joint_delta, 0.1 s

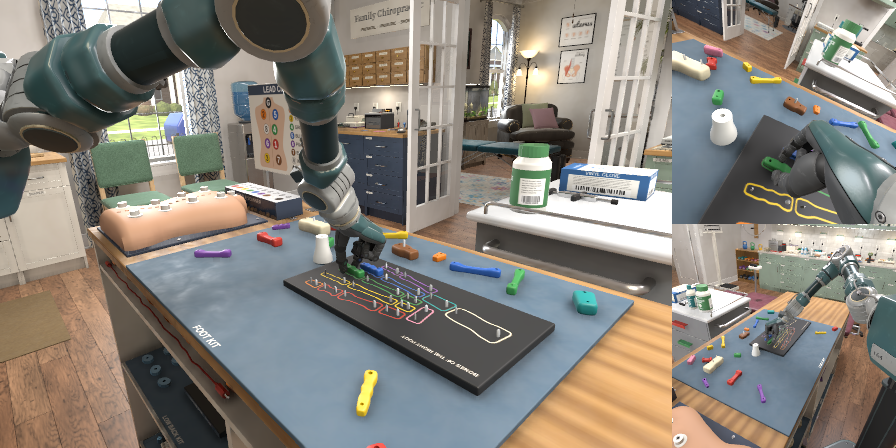R joints 53 121 -99 120 26 -21 108, 272 -534 43, 20 19 -96, 63 -78 -2, 6, tips 15 31 125, 16 59 126, 6 45 66, -10 42 58, -21 41 53. Torso joints 723. Base. Camera -478 -523 362, 95 2 -30, 1 -100 -4

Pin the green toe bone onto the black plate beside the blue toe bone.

R448505567504552494482504t500497500i499504500m500500500r500500500l500500500 B500500500
